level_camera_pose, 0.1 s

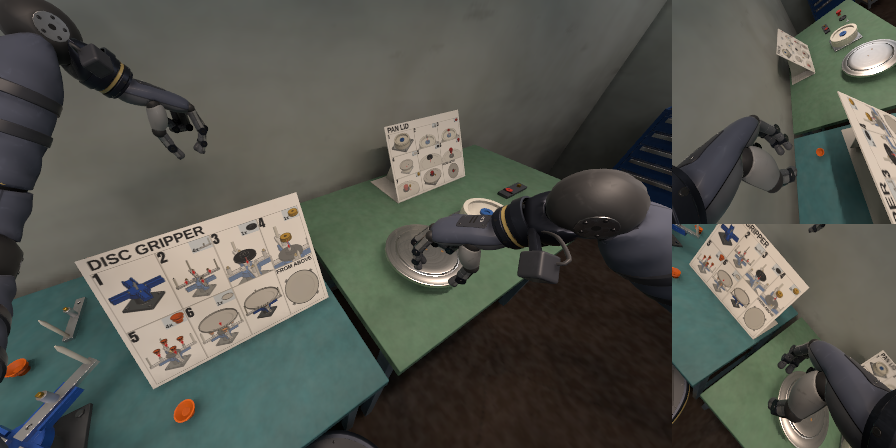R 182 345 255, 0 100 0, -74 0 67, 46, tips 15 16 124, 24 77 126, 6 77 125, -10 40 66, -22 39 59. L -310 215 470, 0 100 -1, -63 0 -77, 24, tips 15 -27 124, 24 -66 126, 7 -66 125, -10 -41 66, -21 -39 60. Base. Head -3 42. Camera 590, 0 67 74, 100 0 0
R545586314500600500426500567046t500500500i500500500m500500500r500500500l500500500 L423554368500600499437500423024t500500500i500500500m500500500r500500500l500500500 B500500500 E500500

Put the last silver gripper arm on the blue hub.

L423554367500600500437500423024l501500500 B500500568
